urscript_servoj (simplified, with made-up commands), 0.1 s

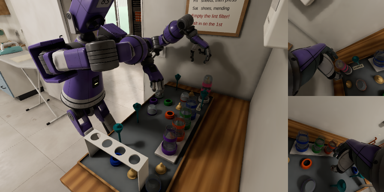R joints 122 4 -97 107 73 -105 131, 419 63 1087, 1 1 -100, 86 -50 1, 30, tips 15 25 124, 24 70 125, 6 70 125, -10 40 66. L joints 83 62 -33 99 60 -94 31, 528 373 1174, 0 0 -100, -99 -17 0, 54, tips 15 -12 124, 24 -81 126, 6 -81 126, -10 -40 66. Torso joints 487. Base. Camera 733 -527 1477, -47 71 -53, 84 54 -2
right: servoj([2.1292, 0.0637, -1.7002, 1.8727, 1.2694, -1.8256, 2.2872])
right: rq_move(175)
right: set_thumb([0.015, 0.025, 0.124])
right: set_index([0.024, 0.070, 0.125])
right: set_middle([0.006, 0.070, 0.125])
right: set_ring([-0.010, 0.040, 0.066])
left: servoj([1.4441, 1.0816, -0.5817, 1.7342, 1.0454, -1.6374, 0.5424])
left: rq_move(112)
left: set_thumb([0.015, -0.012, 0.124])
left: set_index([0.024, -0.081, 0.126])
left: set_middle([0.006, -0.081, 0.126])
left: set_ring([-0.010, -0.040, 0.066])
set_torso([0.487])
set_base([0.000, 0.000, 0.0000])

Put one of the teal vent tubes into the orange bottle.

right: servoj([2.2547, 0.0837, -1.8095, 2.0590, 1.4728, -1.7826, 2.6044])
right: rq_move(186)
right: set_thumb([0.015, 0.026, 0.124])
right: set_index([0.024, 0.068, 0.125])
right: set_middle([0.006, 0.069, 0.125])
left: servoj([1.4423, 1.0808, -0.5831, 1.7337, 1.0433, -1.6363, 0.5424])
